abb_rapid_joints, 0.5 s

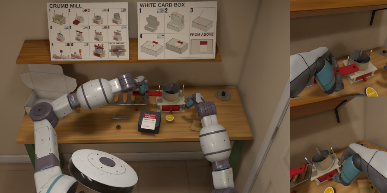R joints 92 32 -32 92 52 -69 64, 941 -128 971, 17 69 -71, 97 -25 -1, 19, tips 21 30 153, 22 85 155, 9 54 93. L joints 127 40 -79 95 59 -70 86, 919 94 1003, 17 -40 -90, -94 -34 -3, 14, tips 24 -34 134, 26 -80 136, 9 -56 79. Torso joints 283. Base. Camera -400 -335 2303, 69 23 -69, 32 -95 1
T_ROB_R: MoveAbsJ [91.8,32.4,-31.8,92.2,51.9,-69.0,64.2], vmax, fine, tool0;
T_ROB_R: g_MoveTo 19.2;
T_ROB_R: Set_thumb [20.9,30.1,152.7];
T_ROB_R: Set_index [22.5,85.5,154.6];
T_ROB_R: Set_middle [8.8,54.0,93.0];
T_ROB_L: MoveAbsJ [126.5,40.2,-78.8,94.6,58.6,-69.5,85.8], vmax, fine, tool0;
T_ROB_L: g_MoveTo 14.0;
T_ROB_L: Set_thumb [24.4,-33.6,133.8];
T_ROB_L: Set_index [26.0,-79.8,135.7];
T_ROB_L: Set_middle [8.6,-56.2,79.0];
Set_torso [283.4];
Set_base [0.0,0.0,0.0];

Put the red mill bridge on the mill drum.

T_ROB_R: g_MoveTo 19.1;
T_ROB_R: Set_index [22.6,85.9,154.7];
T_ROB_R: Set_middle [8.8,54.7,92.5];
T_ROB_L: MoveAbsJ [130.0,25.3,-79.1,77.6,58.5,-70.0,83.7], vmax, fine, tool0;
T_ROB_L: g_MoveTo 0.0;
T_ROB_L: Set_thumb [24.6,-42.7,129.7];
T_ROB_L: Set_index [28.0,-69.8,130.7];
T_ROB_L: Set_middle [8.6,-56.3,79.0];
